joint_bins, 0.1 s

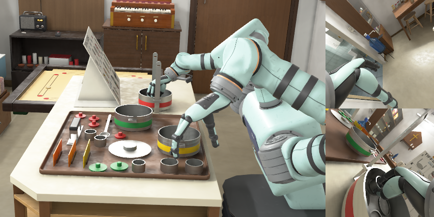R joints 116 131 -110 92 164 -55 -52, 459 -569 37, 23 10 -97, 88 41 25, 0, tips 13 32 104, 20 44 105, 5 44 105. L joints 87 137 -28 116 144 -109 84, 387 429 268, 0 0 -100, -87 -50 0, 81, tips 13 10 103, 18 -89 104, 3 -90 105. Torso joints 83. Base. Camera 485 1281 640, -3 -94 -33, -100 2 5

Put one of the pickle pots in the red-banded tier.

134 128 124 128 123 126 133 1 128 128 128 128 128 128 128 128 128 128 128 128 128 128 128 128 255 128 128 128 128 128 128 128 128 128 128 128 128 128
